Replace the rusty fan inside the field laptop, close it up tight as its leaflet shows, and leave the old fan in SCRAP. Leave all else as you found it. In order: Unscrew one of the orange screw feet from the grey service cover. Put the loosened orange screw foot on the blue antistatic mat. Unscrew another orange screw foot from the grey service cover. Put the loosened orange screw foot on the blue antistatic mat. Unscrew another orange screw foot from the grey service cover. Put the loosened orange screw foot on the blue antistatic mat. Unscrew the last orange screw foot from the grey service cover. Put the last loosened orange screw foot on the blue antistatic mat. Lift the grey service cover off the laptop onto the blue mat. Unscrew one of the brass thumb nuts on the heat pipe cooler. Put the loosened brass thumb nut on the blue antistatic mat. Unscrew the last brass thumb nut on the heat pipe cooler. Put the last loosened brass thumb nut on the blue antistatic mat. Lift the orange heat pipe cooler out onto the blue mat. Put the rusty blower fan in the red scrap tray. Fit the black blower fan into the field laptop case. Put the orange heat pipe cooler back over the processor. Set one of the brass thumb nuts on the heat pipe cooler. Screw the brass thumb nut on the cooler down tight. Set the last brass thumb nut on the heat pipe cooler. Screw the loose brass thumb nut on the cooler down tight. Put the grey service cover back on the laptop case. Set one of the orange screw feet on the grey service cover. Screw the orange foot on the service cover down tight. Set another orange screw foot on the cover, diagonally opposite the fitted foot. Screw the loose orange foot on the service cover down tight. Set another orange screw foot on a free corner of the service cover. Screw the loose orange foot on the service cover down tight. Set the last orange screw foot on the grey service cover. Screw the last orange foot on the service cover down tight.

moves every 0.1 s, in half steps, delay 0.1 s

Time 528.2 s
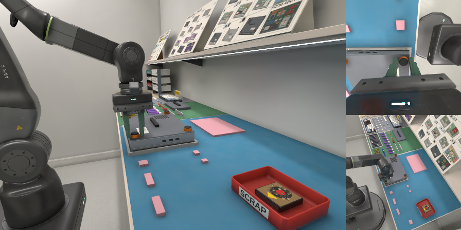C514 R469552389500600500418500442031e391448368

R500500500500378500500
R500500500500378500500
R500500500500378500500
R500500500502388501500
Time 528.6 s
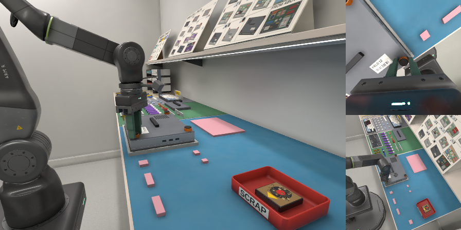C514 R469552389500600500494500400031e391448368

R500500500502428501500
hold
hold
R498498499500500500500
